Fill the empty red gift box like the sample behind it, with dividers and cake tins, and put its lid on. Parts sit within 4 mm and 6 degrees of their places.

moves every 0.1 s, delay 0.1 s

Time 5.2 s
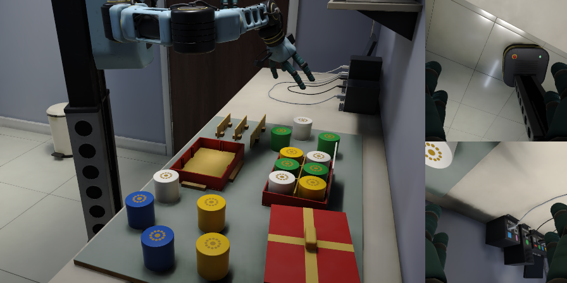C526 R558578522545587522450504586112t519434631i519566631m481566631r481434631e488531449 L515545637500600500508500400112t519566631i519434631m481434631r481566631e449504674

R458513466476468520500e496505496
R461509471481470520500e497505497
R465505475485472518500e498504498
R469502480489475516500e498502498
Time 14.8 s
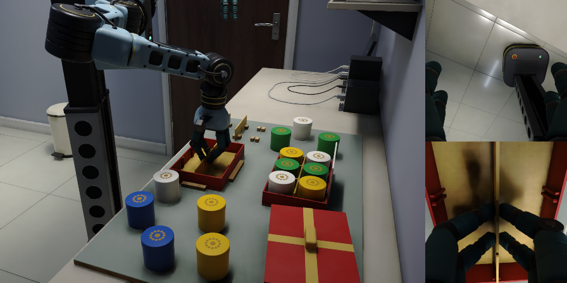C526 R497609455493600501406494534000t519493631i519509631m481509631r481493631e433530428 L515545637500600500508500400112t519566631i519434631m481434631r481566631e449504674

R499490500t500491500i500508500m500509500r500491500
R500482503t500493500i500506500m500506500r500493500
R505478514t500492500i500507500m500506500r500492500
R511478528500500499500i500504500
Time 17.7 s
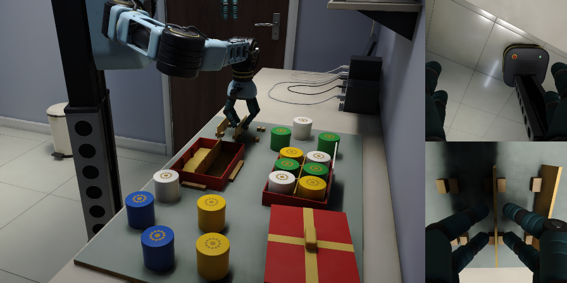C526 R521609508500600500406500535013t519486631i519514631m481515631r481484631e482543443 L515545637500600500508500400112t519566631i519434631m481434631r481566631e449504674

Rt500505500
Rt500505500i500495500m500495500r500504500
Rt500505500i500495500m500495500r500504500
Rt500501500i500499500m500495500
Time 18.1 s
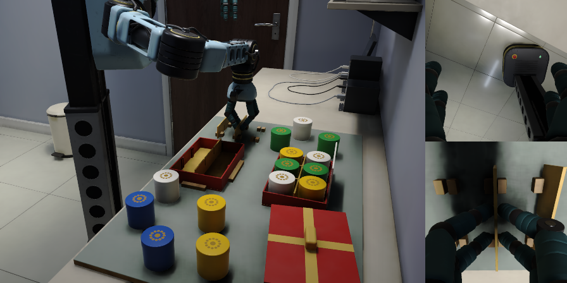C526 R521610508500600500406500535002t519491631i519509631m481510631r481488631e482543443 L515545637500600500508500400112t519566631i519434631m481434631r481566631e449504674

Rm500499500r500504501
R499498500t500499499r500504500
R499489499t500503499i500497499m500498499r500501500
R498479496500501500500t500509496i500487494m500487494r500509495
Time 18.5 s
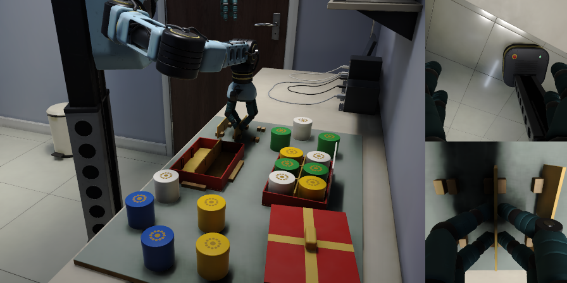C526 R521610508500600500406500535002t519491631i519509632m481509632r481491631e482543443 L515545637500600500508500400112t519566631i519434631m481434631r481566631e449504674

R494475488500508500500t500515493i500478488m500478488r500517490
R490476480501515500500t500517491i500473484m500474485r500523486
R487480474501521500500i500474485
R486482471501523499500i500475485m500476486
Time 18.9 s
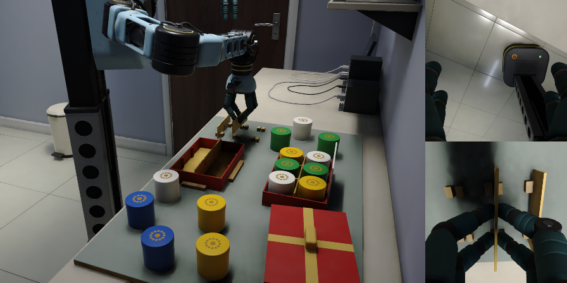C526 R519602505500600500409500543000t519493630i519507631m481506631r481493630e478540440 L515545637500600500508500400112t519566631i519434631m481434631r481566631e449504674

R486484470501524499500
R486485470501524499500
R486488469501524500500
R485492468501524500500
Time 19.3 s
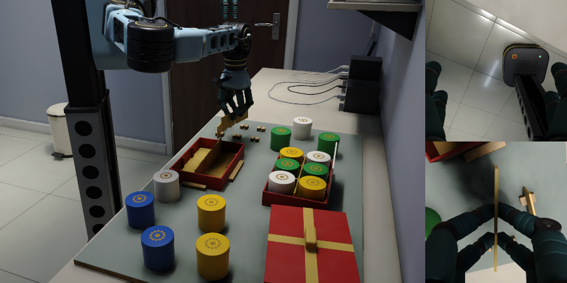C526 R514596495502600502425500567000t519493630i519506631m481506630r481493630e466537434 L515545637500600500508500400112t519566631i519434631m481434631r481566631e449504674

R485496467501523500500
R485498467500523499500
R484499467500524499500
R484500467500524499500
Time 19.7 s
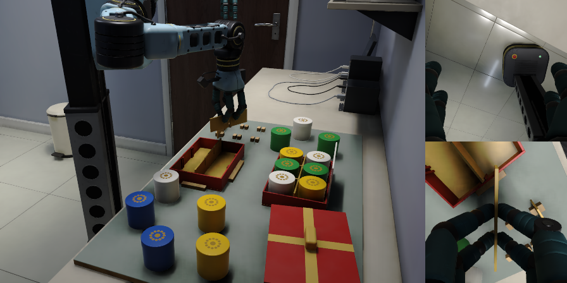C526 R509594483503600502448500585000t519493630i519506631m481506630r481493630e452534429 L515545637500600500508500400112t519566631i519434631m481434631r481566631e449504674

R484500467500524499500
R484500467500523499500e464494500
R484499467500524499500e465497502
R484499468500524499500
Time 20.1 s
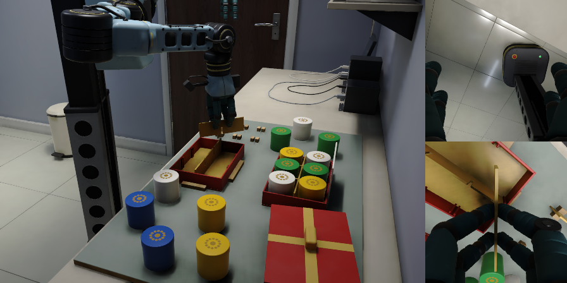C526 R505594473505600502472500596000t519493630i519506631m481506630r481493630e438531428 L515545637500600500508500400112t519566631i519434631m481434631r481566631e449504674

R484499468500524499500
R484500467500523499500
R485500467499523499500
R485500468499523499500
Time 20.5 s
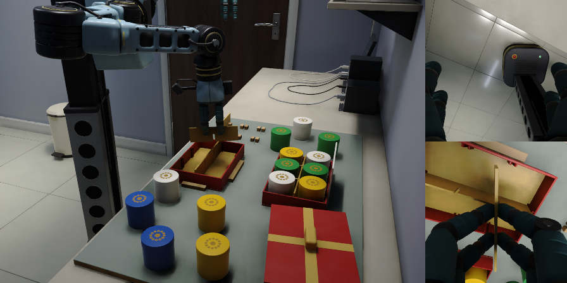C526 R499594460507600500504499600000t519493630i519506631m481506630r481493630e425530430 L515545637500600500508500400112t519566631i519434631m481434631r481566631e449504674

R486503472499521499500
R489506478499518499500
R493505487499511499500
R496503494
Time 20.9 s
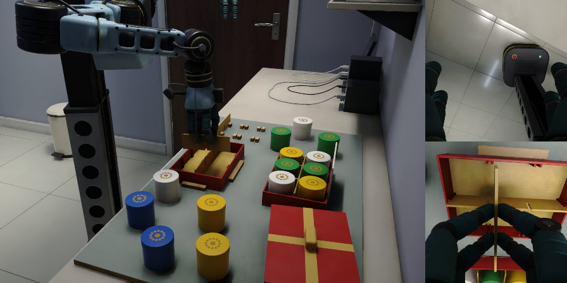C526 R495595450508600498528500596000t519493630i519506631m481506630r481493630e417528432 L515545637500600500508500400112t519566631i519434631m481434631r481566631e449504674

R498500499500501500500
R499500500t500515492r500523486
R499499500
hold
R500500500501499499500
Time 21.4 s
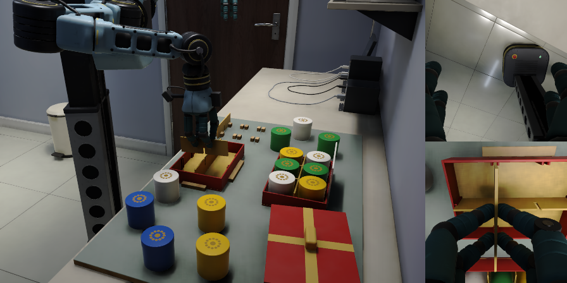C526 R494596448508600497534500594000t519493630i519506631m481506630r481493630e416527433 L515545637500600500508500400112t519566631i519434631m481434631r481566631e449504674

R500501499502498498500
R500503499502498498500
R499505499e499504501
R499510500501499500500
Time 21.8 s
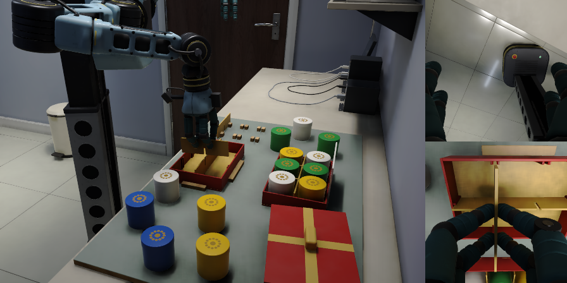C526 R494597447510600499533498594000t519493630i519506631m481506630r481493630e415527433 L515545637500600500508500400112t519566631i519434631m481434631r481566631e449504674

R499514501
R498512501
R497509501
R497506501500500502500
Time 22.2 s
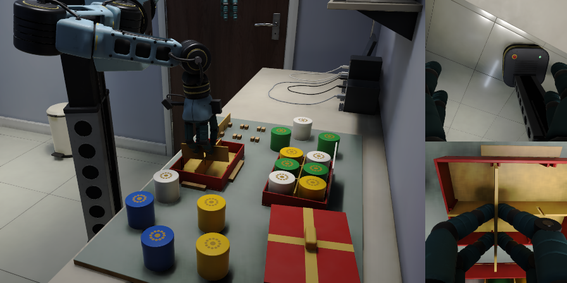C526 R494601448510600500532497595000t519493630i519506631m481506630r481493630e416528433 L515545637500600500508500400112t519566631i519434631m481434631r481566631e449505674

R499506500501500504500
R501508500502500506500
R503511499503500506500
R502512499502500504500
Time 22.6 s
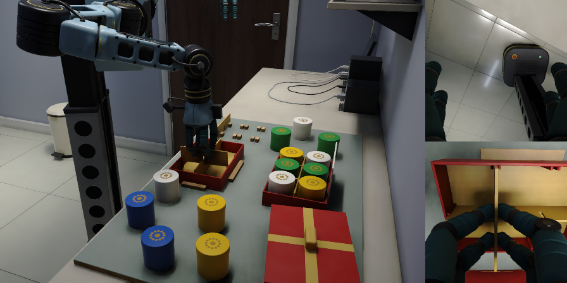C526 R494603448505600501532497595000t519493630i519506631m481506630r481493630e418528432 L514545637500600500508500400112t519566631i519434631m481434631r481566631e449505674

R500512499
R499510500
R499508500
hold
